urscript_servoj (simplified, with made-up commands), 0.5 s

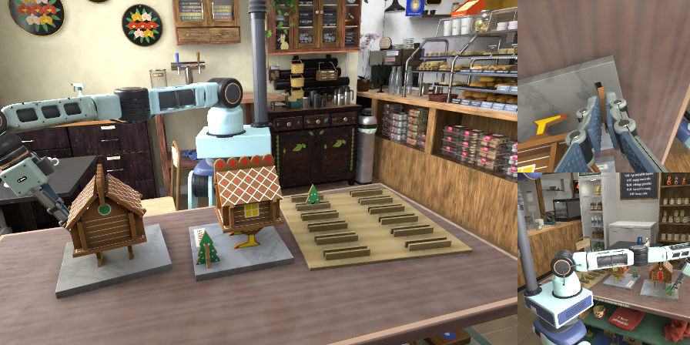R joints 46 89 88 14 -73 109 -142, 546 -338 72, -14 39 -91, -93 -38 -2, 7. Torso joints 408. Base. Camera 1284 114 427, -95 0 -31, 1 100 -4
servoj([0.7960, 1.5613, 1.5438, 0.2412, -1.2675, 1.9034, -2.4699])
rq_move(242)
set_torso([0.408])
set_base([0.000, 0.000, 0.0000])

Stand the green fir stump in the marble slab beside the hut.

servoj([0.7965, 1.5613, 1.5444, 0.2439, -1.2661, 1.9050, -2.4680])
rq_move(246)
